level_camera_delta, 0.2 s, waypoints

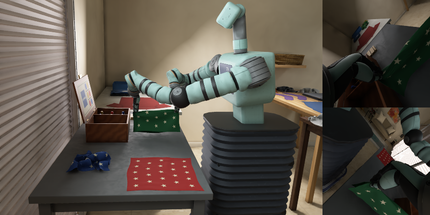R 98 340 1344, 0 100 0, 9 0 -100, 0, tips 11 33 105, 17 40 105, 2 40 106. L -124 340 1325, -1 100 0, 8 0 -100, 0, tips 11 -33 105, 19 -40 105, 3 -40 104. Base. Camera 478, 1 24 97, 100 -3 0

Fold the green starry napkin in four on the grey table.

R500500500t504522491i500487494m502492495 L500500500t504479491i497513495m501505497
